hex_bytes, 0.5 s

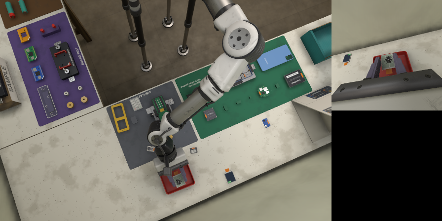R 60 827 -146, 34 56 -76, -92 2 -39, 35. Base. Camera 1731, 1 99 14, 100 -1 0

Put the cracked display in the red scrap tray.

73183889E800800800B28800800800
